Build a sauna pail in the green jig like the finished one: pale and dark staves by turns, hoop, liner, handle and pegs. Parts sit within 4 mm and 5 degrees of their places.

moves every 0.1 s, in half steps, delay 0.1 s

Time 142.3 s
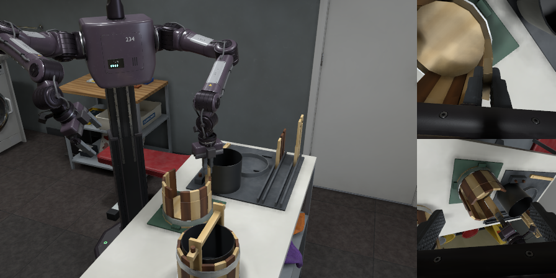C527 R405642532543582537498461592110e328565569 L496697567500600500592500538009e516596632

L502512499
L501518502
L501524504
L499526503
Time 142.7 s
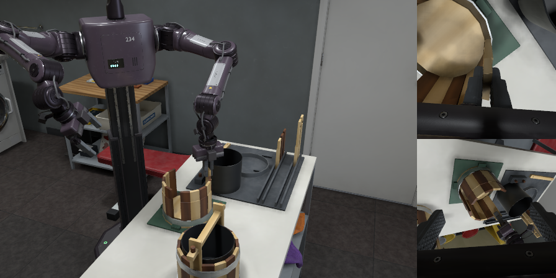C527 R405642532543582537498460592110e328565569 L497700566500600500592500538009e515598631

L499524503499500498500
L499518503
L499510504
hold
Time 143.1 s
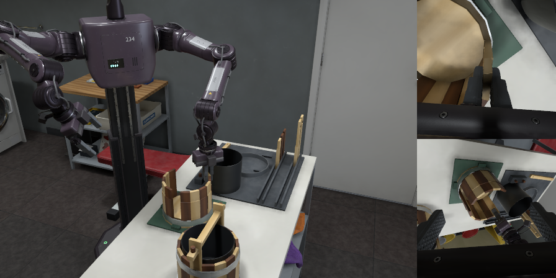C527 R405642532543582537498461592110e328565569 L497705566500600500592500538009e514600630

hold
hold
L501502504500500500518
hold
hold
